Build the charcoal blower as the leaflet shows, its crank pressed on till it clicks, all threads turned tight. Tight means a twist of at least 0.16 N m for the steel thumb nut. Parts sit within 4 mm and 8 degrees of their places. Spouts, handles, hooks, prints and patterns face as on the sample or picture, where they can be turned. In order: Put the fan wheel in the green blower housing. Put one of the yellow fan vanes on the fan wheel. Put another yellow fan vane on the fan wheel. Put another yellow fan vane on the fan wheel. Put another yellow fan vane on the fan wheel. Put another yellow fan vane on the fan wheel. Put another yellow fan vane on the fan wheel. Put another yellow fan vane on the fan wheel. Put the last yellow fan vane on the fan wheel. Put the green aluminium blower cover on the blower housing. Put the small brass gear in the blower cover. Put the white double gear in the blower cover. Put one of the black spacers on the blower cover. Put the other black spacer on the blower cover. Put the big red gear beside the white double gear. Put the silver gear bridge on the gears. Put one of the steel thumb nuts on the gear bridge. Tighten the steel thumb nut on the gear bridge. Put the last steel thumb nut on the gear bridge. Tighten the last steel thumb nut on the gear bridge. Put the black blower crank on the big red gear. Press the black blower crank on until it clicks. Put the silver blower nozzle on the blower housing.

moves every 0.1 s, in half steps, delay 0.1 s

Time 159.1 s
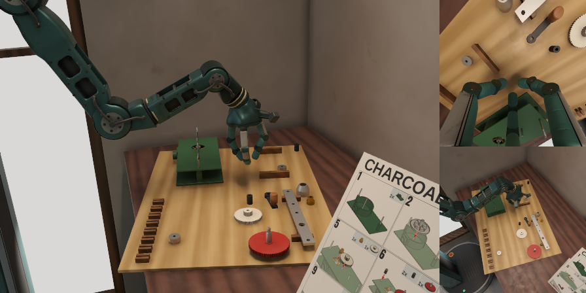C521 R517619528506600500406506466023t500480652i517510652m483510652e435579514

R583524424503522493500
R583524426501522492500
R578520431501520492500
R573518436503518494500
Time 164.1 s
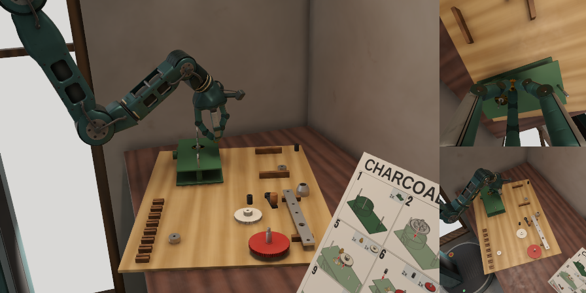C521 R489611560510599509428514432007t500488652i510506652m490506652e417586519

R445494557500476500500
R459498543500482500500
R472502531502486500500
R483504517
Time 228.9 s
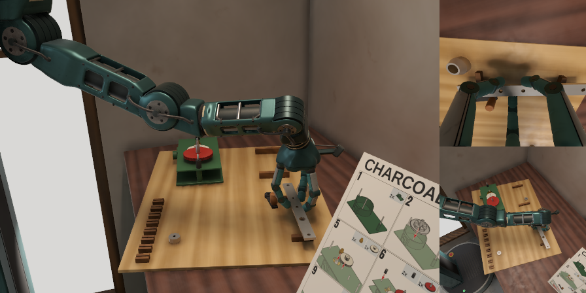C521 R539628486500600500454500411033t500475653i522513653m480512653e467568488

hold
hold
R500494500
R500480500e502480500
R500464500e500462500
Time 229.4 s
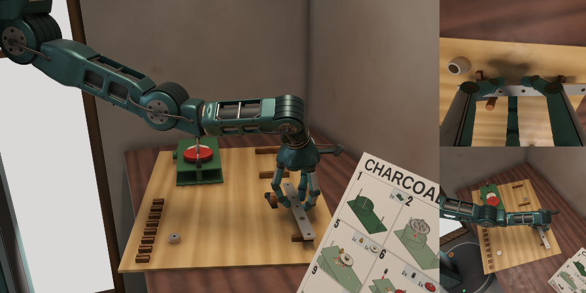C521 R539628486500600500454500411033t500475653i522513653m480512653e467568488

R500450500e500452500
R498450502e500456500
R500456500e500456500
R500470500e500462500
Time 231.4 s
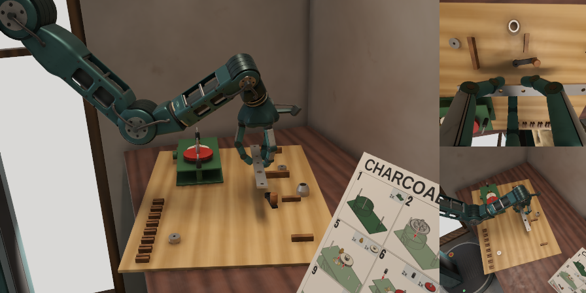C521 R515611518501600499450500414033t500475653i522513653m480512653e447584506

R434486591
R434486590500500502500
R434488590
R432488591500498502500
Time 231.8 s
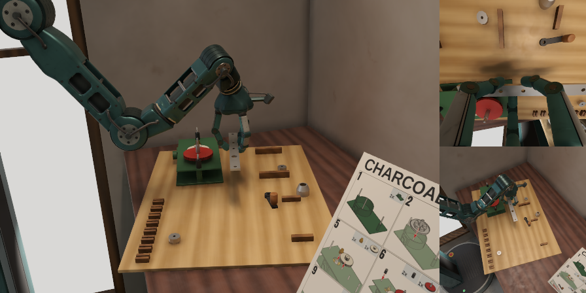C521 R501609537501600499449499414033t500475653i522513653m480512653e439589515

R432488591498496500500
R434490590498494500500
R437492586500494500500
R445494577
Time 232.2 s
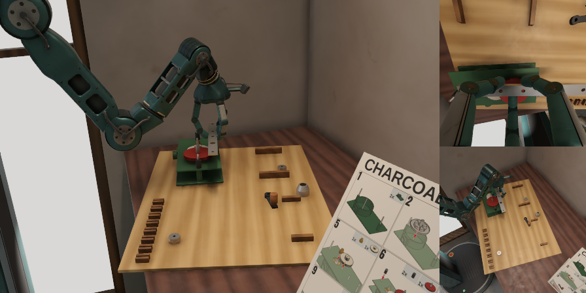C521 R489607554501600497452498412033t500475653i522513653m480512653e433592522

R453498565500496502500
R465502548500496502500
R473504534
R484506519500498500500
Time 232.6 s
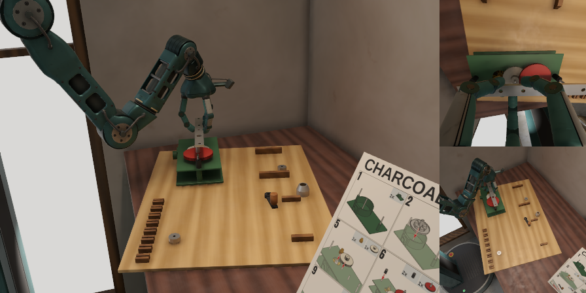C521 R480607566500600497454498411033t500475653i522513653m480512653e429593528

R492506511
hold
R500500500502500500500
hold
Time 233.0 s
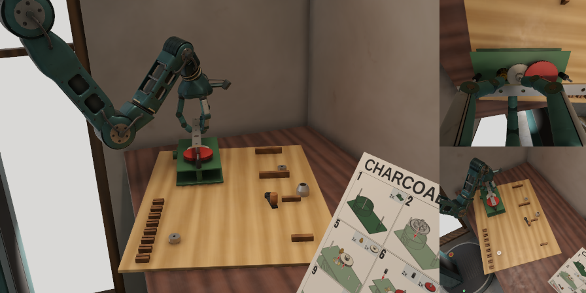C521 R478608568501600497455498411033t500475653i522513653m480512653e427593529

hold
R500502500
R500506500
R500510500
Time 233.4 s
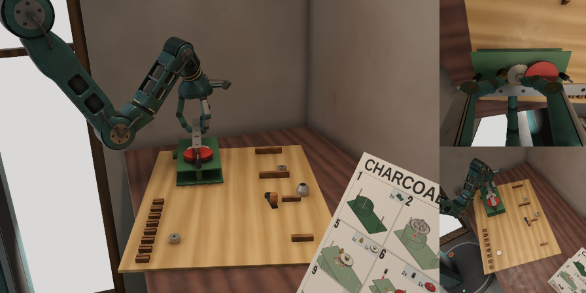C521 R478608568501600498455498411033t500475653i522513653m480512653e427594529

R500512500
R500514500
R500516500
R500516500
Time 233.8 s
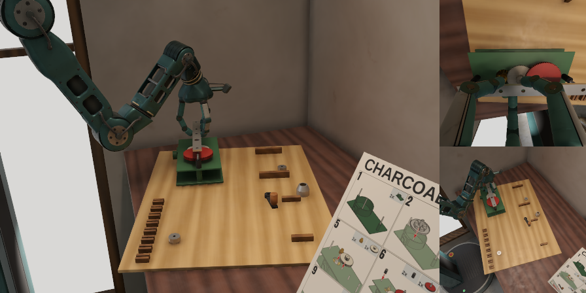C521 R478611568500600498455498411033t500475653i522513653m480512653e425595528

R500514500
R500514500
R500514500
R500510500498500498500
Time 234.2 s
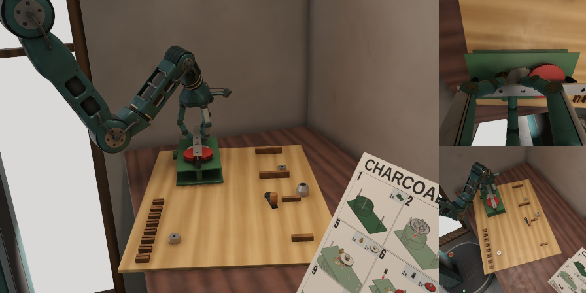C521 R478615568500600498455498411033t500475653i522513653m480512653e424595527

R500506500
hold
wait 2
R500502500
R500506500
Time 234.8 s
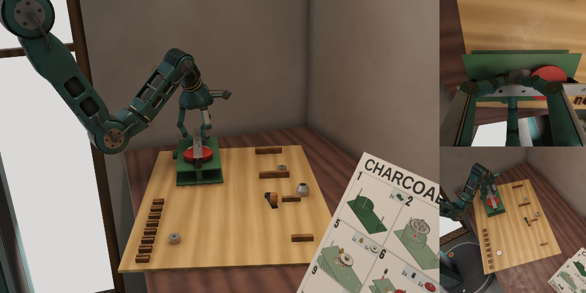C521 R478616568501600497455498411033t500475653i522513653m480512653e423596527

R498512500
R498514500
R500510500
R500504500
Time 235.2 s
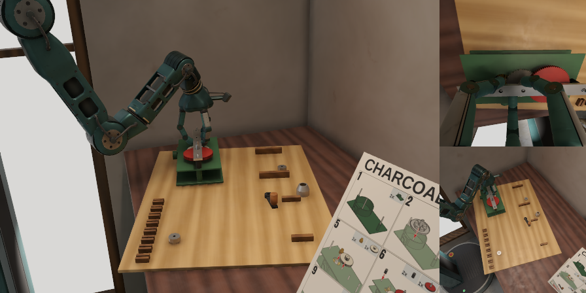C521 R478618568501600497455498411033t500475653i522513653m480512653e422596526

R500502500
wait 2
Rt500499500i500500499m501499500
R500500500t500499500i499500500m501500500
Ri501500500m499500500
Rt500499500i501501500
Rt500498500i502501500m499501500
R500498500t500497500i502501500m498501500
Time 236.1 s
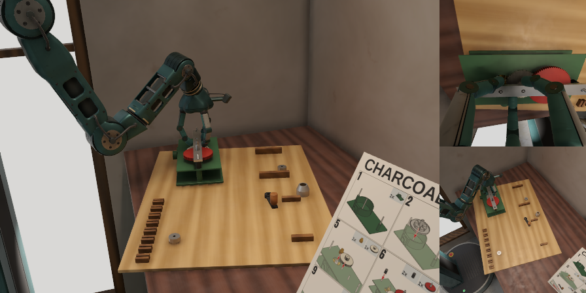C521 R478618568501600497455498411037t500473653i524514653m478513654e422596526

R500490500t500494500i505503500m494504499
R500480500m495503499
R500476500t500498499i502501499
R500478500t500501500
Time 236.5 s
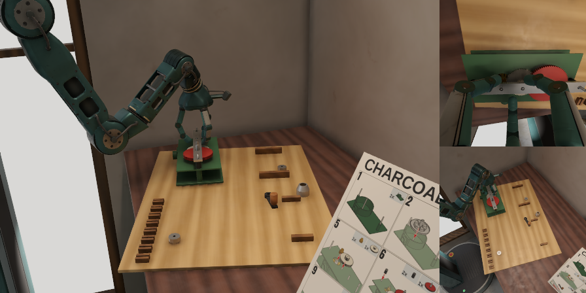C521 R478615568502600497455498411048t500468653i528516653m473516653e423596527

R500486500t500501500
hold
Rm501500500
hold
Rt500503500i498499500m503498500
R504498499t500505500i496498500m504497500
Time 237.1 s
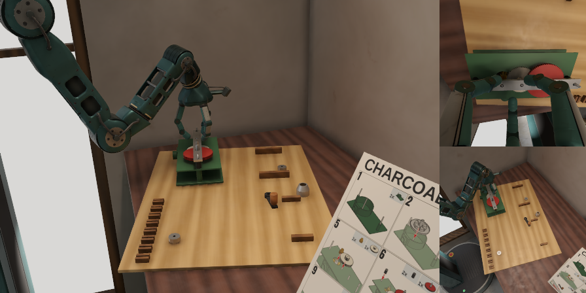C521 R478613568501600497455498411046t500469653i527516652m473516653e424595527

R511496496502500500500
R524496492t500504499i496498499m505497498
R537500489502502500500t500509497i489494496m512493495
R556506482502502500500t500499500i499500500m500500501
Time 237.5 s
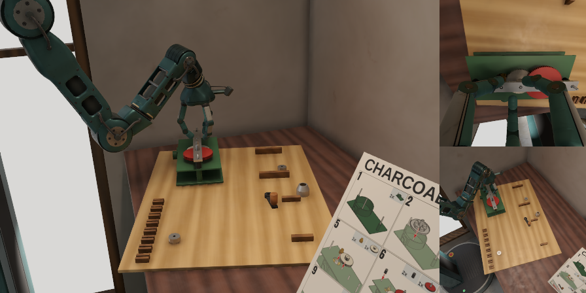C521 R480613568501600498455499411037t500474652i524514652m477513652e426594527

R573512477504502499500t500497501m497502502
R589518472504502499500
R600524468505502497500
R606528467505500497500
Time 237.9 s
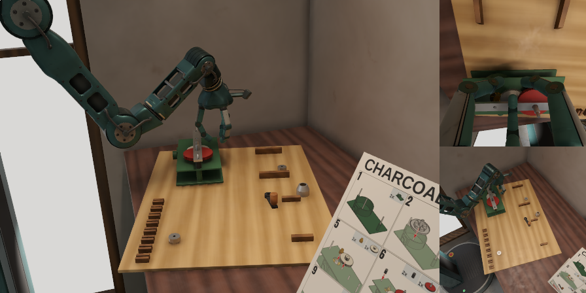C521 R495615563501600500453501412035t500474652i522513652m478513653e433591526

R606530467507500497500
R606528467507498497500
R602528466505498497500
R591528470505496497500
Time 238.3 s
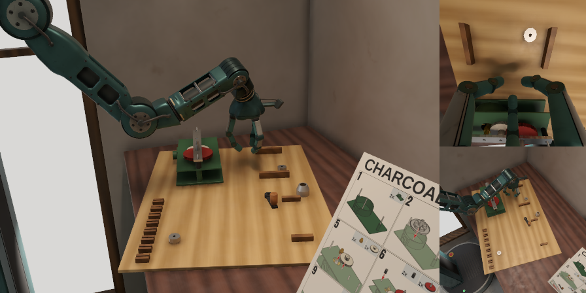C521 R520622555502600505454505411036t500473652i523513652m477513653e450580522

R578530476505496497500
R560526483
R543520488503498496500
R526514493
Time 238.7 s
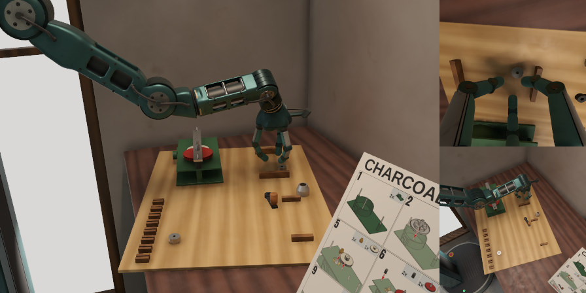C521 R535628551503600507456507411036t500473652i523513652m477513653e461568520

R511510496
R502506498
R500502500
hold
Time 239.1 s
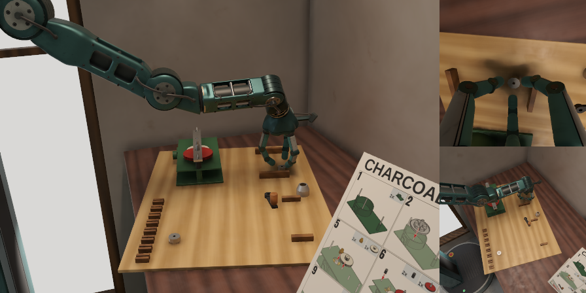C521 R537629550504600508456509411036t500473652i523513652m477513653e462566520

hold
R500508500
R500518498
R500522498
R500520498
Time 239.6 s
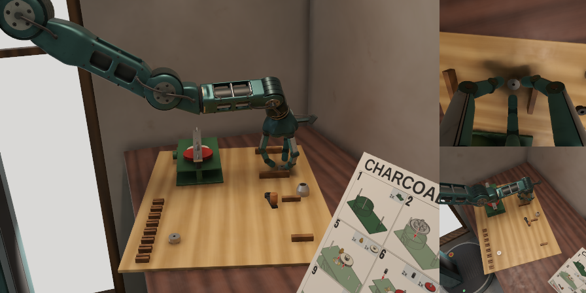C521 R537631550504600508456509411036t500473652i523513652m477513653e463566520

R500512500
hold
hold
R500502500t500503500i498499500m503498500
R500504500t500505500i497498500m505497500
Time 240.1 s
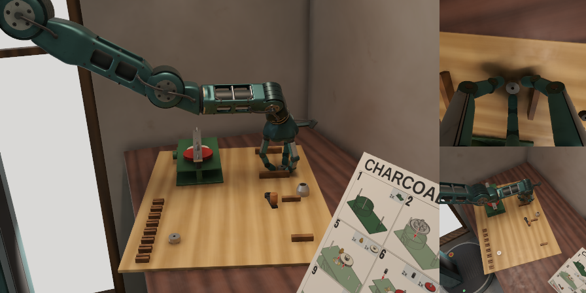C521 R537634549504600508456509411036t500473652i523513652m477513653e463565520

Rt500505500
Rt500505500i496498500m505497500
Rt500505500i496498500m505497500
Rt500505500
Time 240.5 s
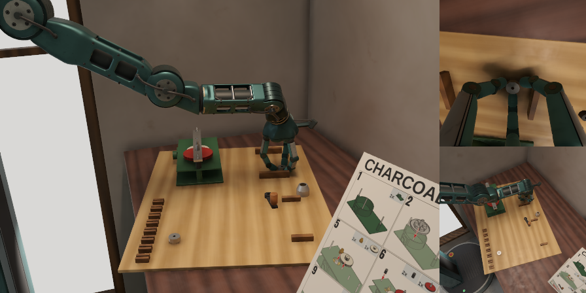C521 R537634550504600508456509410025t500480652i519511652m483510653e464565520

Rt500505500i496498500m505497500
Rt500503499i497498499m504498498
Rt500506497i491495496m509495495
R500496500t500510494i486492492m514492491e498496500
R500482500e498482500
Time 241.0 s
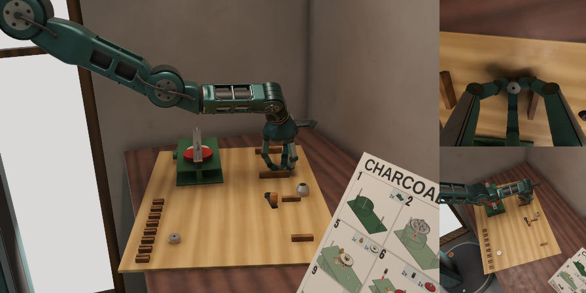C521 R537634549504600508456509411020t500482653i517510652m485509652e463564520

R500464500t500508496i489494494m511494494e498468500
R500450500t500506497i491495495m508496496e498462500
R498448500e496462499
R500452500e498460500
